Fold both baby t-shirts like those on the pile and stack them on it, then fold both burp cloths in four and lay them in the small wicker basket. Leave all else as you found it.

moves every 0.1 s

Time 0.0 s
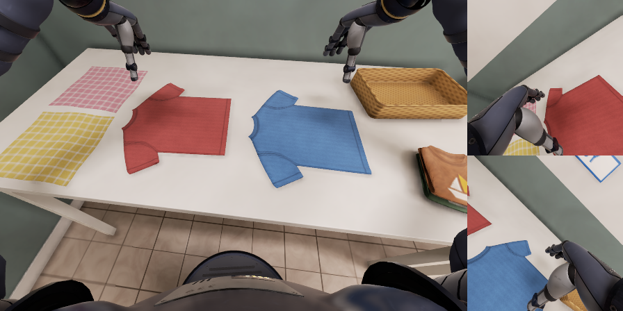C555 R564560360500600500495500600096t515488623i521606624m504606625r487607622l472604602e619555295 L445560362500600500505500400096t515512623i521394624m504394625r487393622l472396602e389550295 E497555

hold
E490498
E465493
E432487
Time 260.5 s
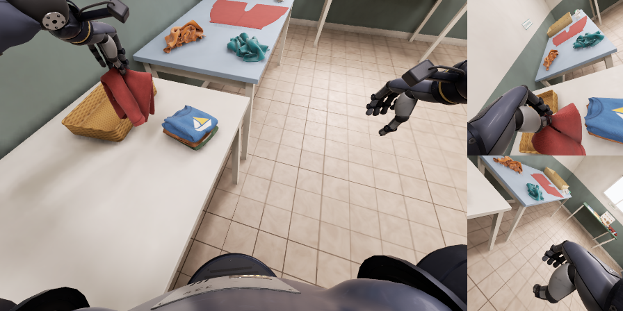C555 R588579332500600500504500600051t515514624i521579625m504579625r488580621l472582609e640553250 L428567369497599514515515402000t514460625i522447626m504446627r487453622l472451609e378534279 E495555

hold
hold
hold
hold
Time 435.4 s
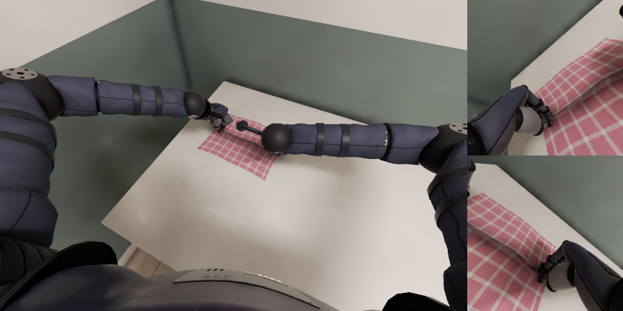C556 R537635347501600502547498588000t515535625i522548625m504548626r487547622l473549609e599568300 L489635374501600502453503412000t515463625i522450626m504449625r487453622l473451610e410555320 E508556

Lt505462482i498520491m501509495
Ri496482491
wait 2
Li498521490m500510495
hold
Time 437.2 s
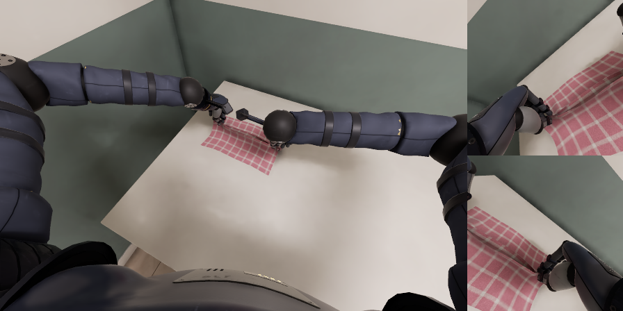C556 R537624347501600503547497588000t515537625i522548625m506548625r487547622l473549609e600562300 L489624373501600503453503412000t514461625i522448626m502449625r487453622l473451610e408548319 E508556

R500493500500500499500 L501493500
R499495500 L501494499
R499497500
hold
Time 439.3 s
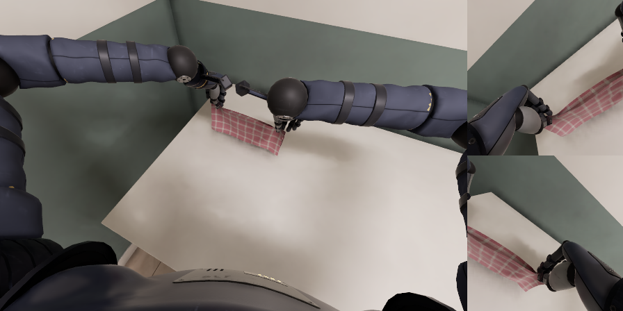C556 R537604348503600505547494588000t515537625i522548625m506548625r487547622l473549609e601552301 L489604373502600505453505412000t514461625i522448626m502449625r487453622l473451610e405539316 E508556

R505490510501496499500 L502491504501497499500
R507490514501495499500 L503490506501495499500
R509491518501494500500 L504491507501493499500
R511492521502493500500 L505492508502493500500
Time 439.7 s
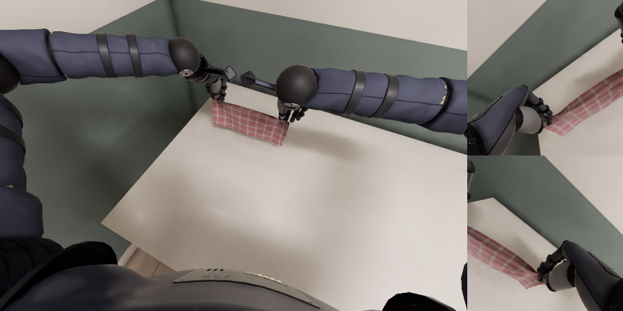C556 R540599354503600507540493591000t515537625i522548625m506548625r487547622l473549609e604549299 L491600376503600507460508409000t514461625i522448626m502449625r487453622l473451610e407537317 E508556

R511493522502492499500 L506493509502492500500
R511494523502492499500 L506494510502492499500
R511495524502492500500 L506495510502492499500
R510496523502492500500 L506495509502492500500e512495505
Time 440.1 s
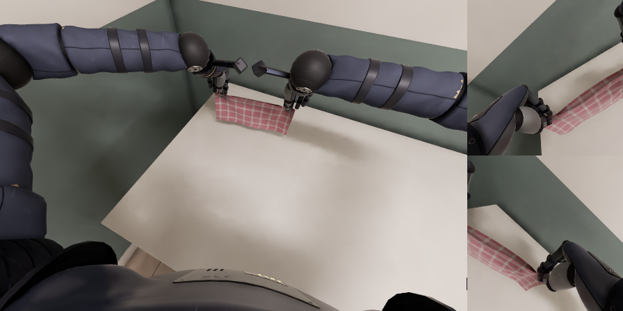C556 R544597365503600509528490595000t515537625i522548625m506548625r487547622l473549609e607548297 L493597380503599510472511405000t514461625i522448626m502449625r487453622l473451610e411537319 E508556

R509496522503492500500 L506496509502492500500e513495505
R509497520502493500500 L506497508502493500500
R508498518502494500500 L505499507502494500500
R506498515502495500500 L504499506501495500500
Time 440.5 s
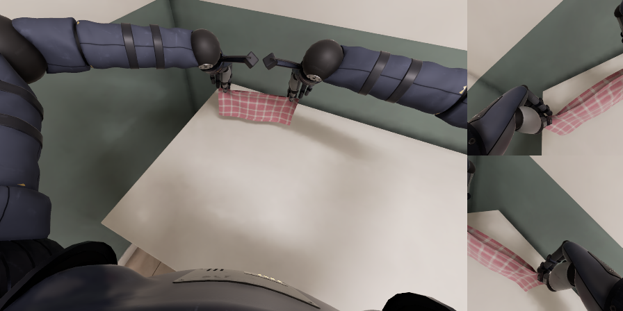C556 R548595374502599513518487598000t515537625i522548625m506548625r487547622l473549609e608548296 L496596384502599513482513403000t514461625i522448626m502449625r487453622l473451610e417536322 E508556

R505499512501496500500 L503499504501496500500
R503500507501498500500 L502499502
hold
hold
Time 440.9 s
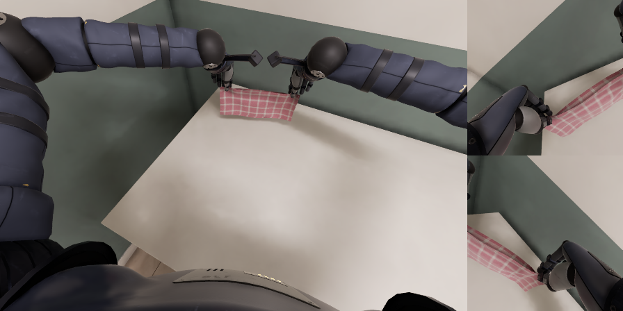C556 R550595378502599514514486598000t514537625i522548625m506548625r487547622l473549609e609548295 L497595385502599514486514402000t514461625i522448626m502449625r487453622l473451610e419536322 E508556

hold
hold
hold
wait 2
B499500500
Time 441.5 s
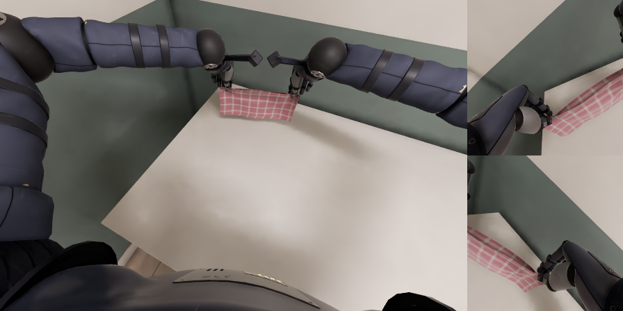C556 R550595378502599514514486598000t514537625i522548625m506548625r487547622l473549609e609548295 L497595385502599514485514402000t514461625i522448626m502449625r487453622l473451610e419536322 E508556

B490500500
R500499499 B476500501
B464500501
B461500501
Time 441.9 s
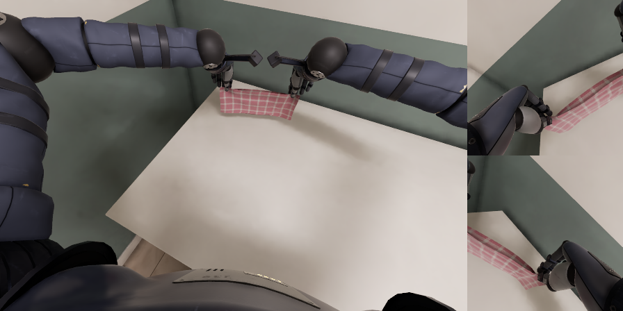C556 R549596377502599513514487598000t514537625i522548625m506548625r487547622l473549609e608548293 L497596384501599513485513402000t514461625i522448626m502449625r487453622l473451610e418536320 E508556

B468500500
B482500500
B495500497
B501500490
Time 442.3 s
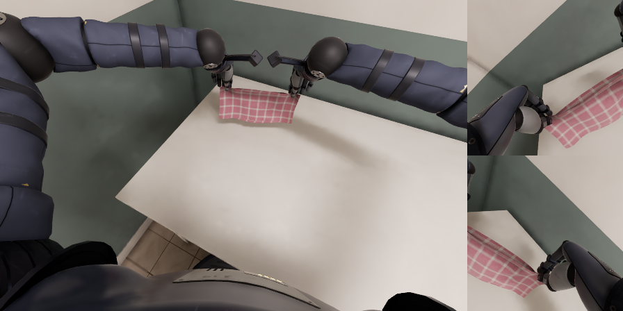C556 R550595378502599514514485598000t514537625i522548625m506548625r487547622l473549609e609548296 L497595386502599515485515402000t514461625i522448626m502449625r487453622l473451610e419536323 E508556

B501500481
B500500471
L502496496 B500500463
R502499499 B500500455
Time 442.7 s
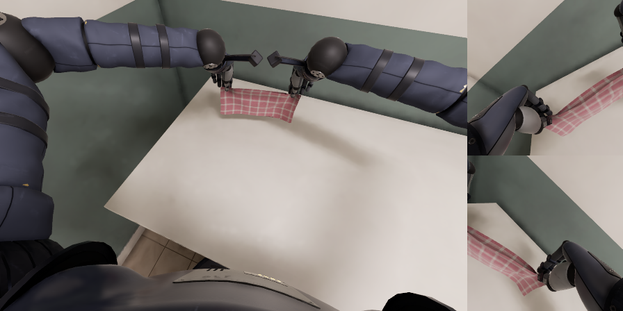C556 R550595378502599514514486598000t514537625i522548625m506548625r487547622l473549609e609548296 L497595386502599514485514402000t514461625i522448626m502449625r487453622l473451610e419536323 E508556

R502502502 L501502502 B500500448
B500500441
L501499499 B500500435
B500500430
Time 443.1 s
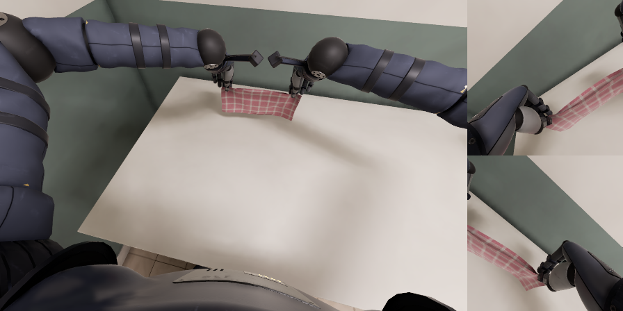C556 R550595377502599514514486598000t514537625i522548625m506548625r487547622l473549609e609548295 L497595385502599514485514402000t514461625i522448626m502449625r487453622l473451610e419536322 E508556

R501499499 B500500427
R501500500 L501500500 B500500424
B500500421
B500500420
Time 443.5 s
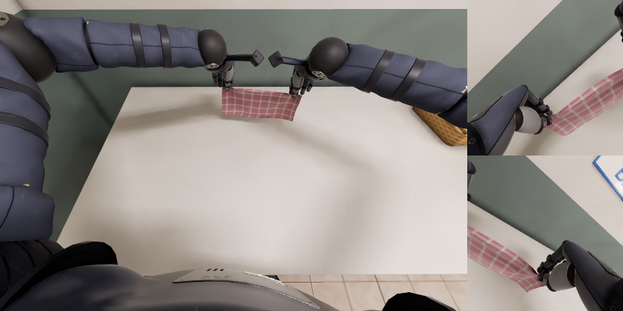C556 R550595377502599514514486598000t515537625i522548625m506548625r487547622l473549609e609548295 L497595385502599514485514402000t514461625i522448626m502449625r487453622l473451610e419536322 E508556

B500500421
B500500422
B500500424
B500500427
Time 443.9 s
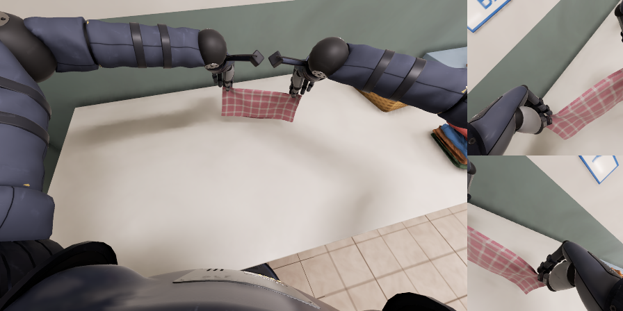C556 R550595377502599514514486598000t515537625i522548625m506548625r487547622l473549609e609548295 L497595385502599514485514402000t514461625i522448626m502449625r487453622l473451610e419536322 E508556

B500500431
B500500436
B500500443
B500500450
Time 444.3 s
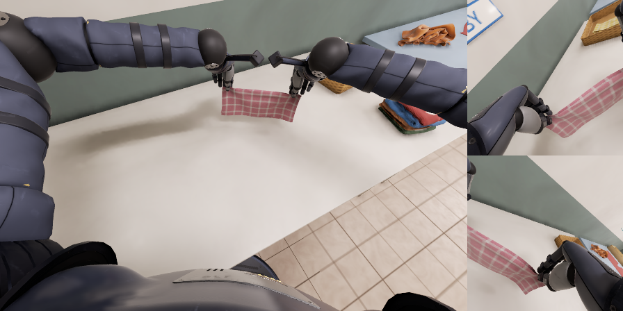C556 R550595377502599514514486598000t515537625i522548625m506548625r487547622l473549609e609548295 L497595385501599514485514402000t514461625i522448626m502449625r487453622l473451610e419536323 E508556

L498500500 B500500458
R498500500 B500500466
B500500474
L498500499 B500500482
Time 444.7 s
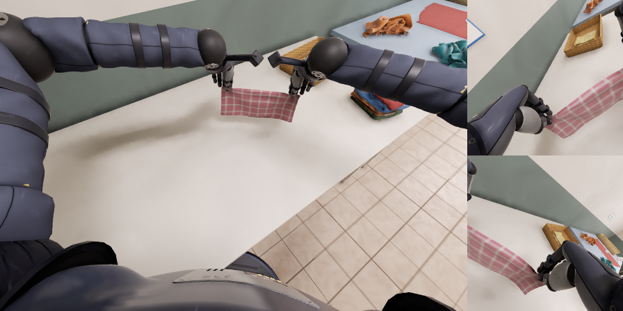C556 R550595378502599514514486598000t515537625i522548625m506548625r487547622l473549609e609548295 L497595385501599514485514402000t514461625i522448626m502449625r487453622l473451610e419536323 E508556

R498499500 B500500492
R498499500
hold
R500500500
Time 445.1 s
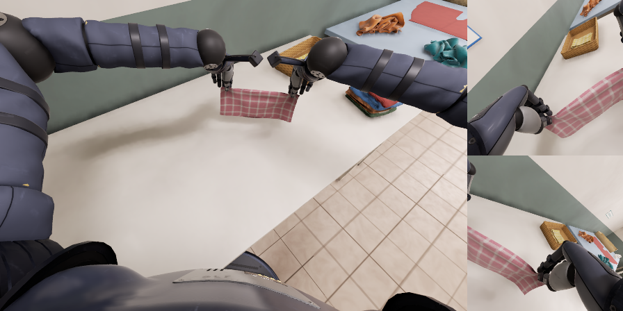C556 R549595378502599514514486598000t515537625i522548625m506548625r487547622l473549609e609548295 L497595385502599514486514402000t514461625i522448626m502449625r487453622l473451610e419536322 E508556

hold
hold
hold
hold
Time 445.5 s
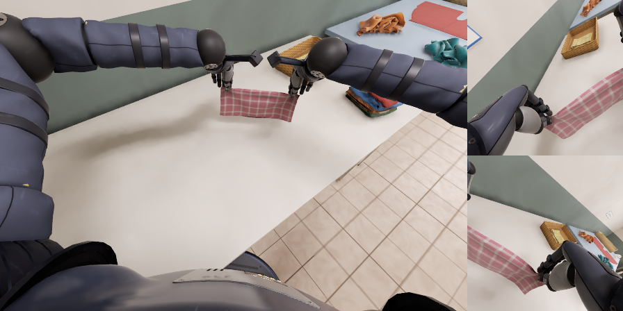C556 R550595378502599514514486598000t515537625i522548625m506548625r487547622l473549609e609548295 L497595385502599514485514402000t514461625i522448626m502449625r487453622l473451610e419536322 E508556

R497503502 L497503502
R495507505 L495506505
R494510507501500499500 L494509506501500499500
R494511507 L493511507
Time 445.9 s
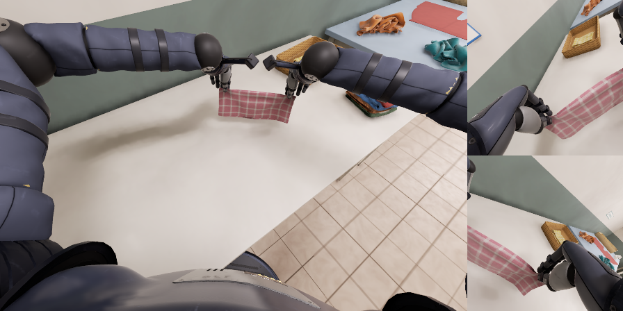C556 R547599380502599515514485598000t515537625i522548625m506548625r487547622l473549609e607549297 L495598387502599515486515402000t514461625i522448626m502449625r487453622l473451610e418537322 E508556

R495512505501500500500 L493513506501499500500
R496513504502500500500 L495514504502499500500
R498514502 L498515501502500500500
R498515499502499500500 L498515498502500500500
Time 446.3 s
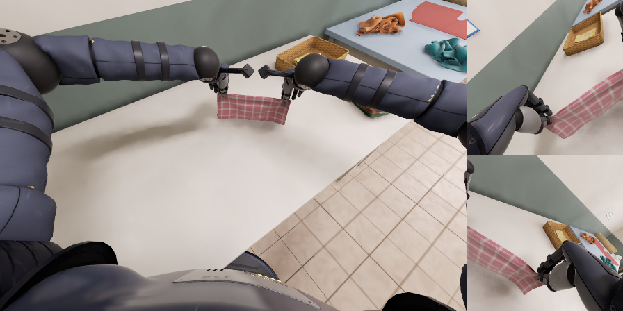C556 R546605381503599517514483598000t515537625i522548625m506548625r487547622l473549609e605553298 L493605389502599517486517402000t514461625i522448626m502449625r487453622l473451610e417541322 E508556

R498516492503499500500 L498515492503500499500
R498515484504500500500 L498515485504500499500e494506498
R498515480504501499500 L497515481504500499500
R498516480504500499500 L497515480503500500500
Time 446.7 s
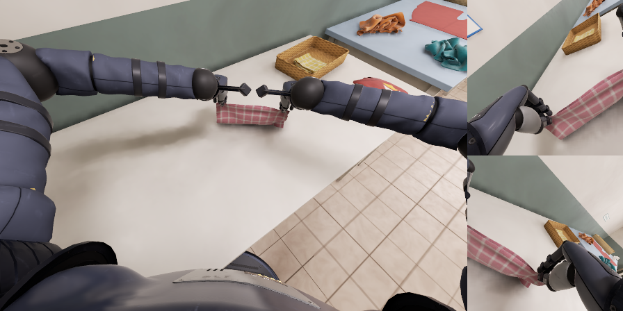C556 R545611375503597522513477596000t515537625i522548625m506548625r487547622l473549609e607557296 L492611382503597522487523404000t514461625i522448626m502449625r487453622l473451610e414545322 E508556

R497516481503500500500 L497516480503500500500
R497516481503500500500 L497516481503500500500
R498516482 L497517482502500499500
R498516482502500499500 L498516482502500499500
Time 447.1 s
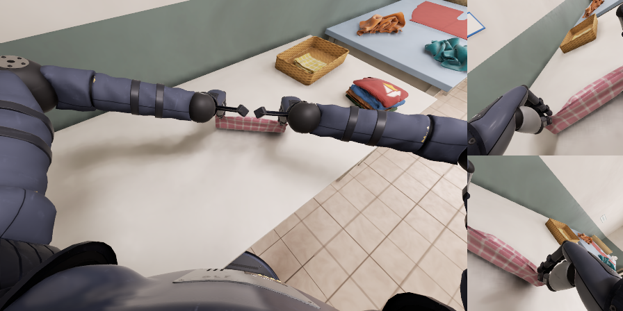C556 R544618367504596526513473595000t515537625i522548625m506548625r487547622l473549609e610562294 L491618374504596526487527405000t514461625i522448626m502449625r487453622l473451610e411550320 E508556

R497515482 L498515483
R497515484 L497515484e499506499
R498515485 L497515484
R499514486 L498514485
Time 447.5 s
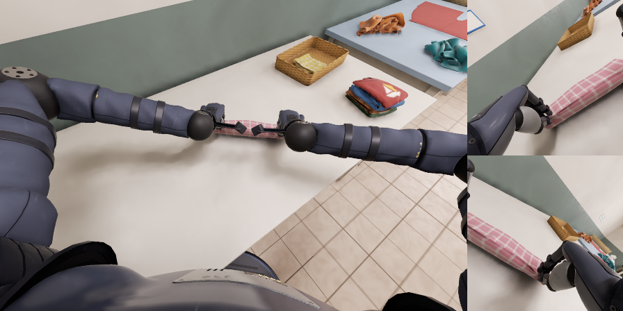C556 R543625360504596527513472595000t515537625i522548625m506548625r487547622l473549609e610566292 L489626367504596527487527405000t514461625i522448626m502449625r487453622l473451610e410554320 E508556

R498513487 L499513487
R498512489e499494503 L499512490
R498512491e495482509 L499512491
R499510493e494479510 L499510492
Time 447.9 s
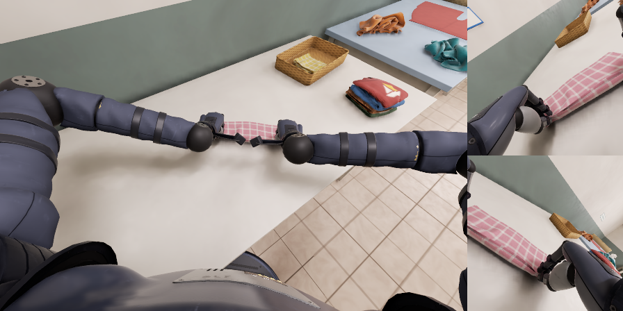C556 R542631355504596527513472595000t515537625i522548625m506548625r487547622l473549609e610564293 L489631362504596527487527405000t514461625i522448626m502449625r487453622l473451610e409558319 E508556

R499509494e493483509 L499509494
R500507495e493484508 L499507496
L500504497
L500502499
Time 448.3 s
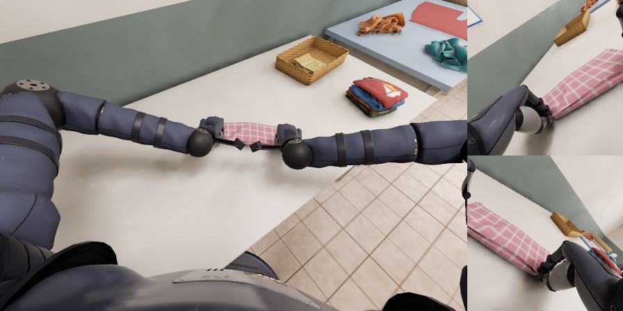C556 R542633353504596527513472595000t515537625i522548625m506548625r487547622l473549609e607558296 L489633361504596527487527405000t514460625i522448626m502449625r487453622l473451610e410560319 E508556

hold
hold
R500500500t505535483m499490495 Li497523489
Rt503525489i498490495m499497497r500505500l499505501 Lt504475489i498514494m502504497r500495500l498496500
R500500500499500500500t502505497i499508501m499510500r500512500l498512501 Lt502496496i499498498m501492499r500490500l497487501
